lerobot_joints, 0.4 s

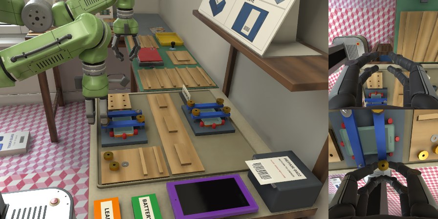R joints -12 -46 83 72 126 140 -129, 386 -136 63, 0 0 -100, -7 -100 0, 18, tips 18 -16 146, 18 17 146, -18 5 145, -18 -4 145. L joints 3 -15 80 49 117 152 -68, 500 217 121, 0 0 -100, 100 -4 0, 21, tips 19 19 147, 18 -18 146, -18 -18 146, -18 18 146. Torso joints 696. Base. Camera 409 -824 512, 21 83 -52, 98 -21 5
{"right_j1.pos": -11.6, "right_j2.pos": -45.5, "right_j3.pos": 82.5, "right_j4.pos": 72.1, "right_j5.pos": 125.6, "right_j6.pos": 140.3, "right_j7.pos": -128.9, "right_grip.pos": 14, "right_thumb_x.pos": 18.1, "right_thumb_y.pos": -16.5, "right_thumb_z.pos": 145.9, "right_index_x.pos": 18.4, "right_index_y.pos": 17.0, "right_index_z.pos": 146.1, "right_middle_x.pos": -18.4, "right_middle_y.pos": 5.2, "right_middle_z.pos": 145.1, "right_ring_x.pos": -18.4, "right_ring_y.pos": -4.0, "right_ring_z.pos": 145.3, "left_j1.pos": 2.6, "left_j2.pos": -14.6, "left_j3.pos": 79.8, "left_j4.pos": 49.3, "left_j5.pos": 116.9, "left_j6.pos": 151.6, "left_j7.pos": -68.0, "left_grip.pos": 16, "left_thumb_x.pos": 18.9, "left_thumb_y.pos": 18.8, "left_thumb_z.pos": 146.6, "left_index_x.pos": 18.4, "left_index_y.pos": -17.9, "left_index_z.pos": 146.3, "left_middle_x.pos": -18.4, "left_middle_y.pos": -18.3, "left_middle_z.pos": 146.3, "left_ring_x.pos": -18.4, "left_ring_y.pos": 18.1, "left_ring_z.pos": 146.1, "t1.pos": 696.0, "forward.pos": 0.0, "left.pos": 0.0, "turn_left.pos": 0.0}

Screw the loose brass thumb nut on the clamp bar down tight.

{"right_j1.pos": -13.2, "right_j2.pos": -40.3, "right_j3.pos": 76.2, "right_j4.pos": 75.7, "right_j5.pos": 121.6, "right_j6.pos": 145.4, "right_j7.pos": -99.4, "right_grip.pos": 2, "right_thumb_x.pos": 18.2, "right_thumb_y.pos": 12.4, "right_thumb_z.pos": 130.5, "right_index_x.pos": 18.4, "right_index_y.pos": -23.0, "right_index_z.pos": 121.5, "right_middle_x.pos": -18.4, "right_middle_y.pos": -31.7, "right_middle_z.pos": 118.1, "right_ring_x.pos": -18.4, "right_ring_y.pos": 32.2, "right_ring_z.pos": 118.2, "left_j1.pos": 2.7, "left_j2.pos": -14.6, "left_j3.pos": 79.8, "left_j4.pos": 49.3, "left_j5.pos": 116.9, "left_j6.pos": 151.6, "left_j7.pos": -68.0, "left_grip.pos": 16, "left_thumb_x.pos": 18.9, "left_thumb_y.pos": 18.9, "left_thumb_z.pos": 146.6, "left_index_x.pos": 18.4, "left_index_y.pos": -18.2, "left_index_z.pos": 146.4, "left_middle_x.pos": -18.4, "left_middle_y.pos": -17.9, "left_middle_z.pos": 146.4, "left_ring_x.pos": -18.4, "left_ring_y.pos": 18.4, "left_ring_z.pos": 146.1, "t1.pos": 696.0, "forward.pos": -0.1, "left.pos": -0.1, "turn_left.pos": 0.0}
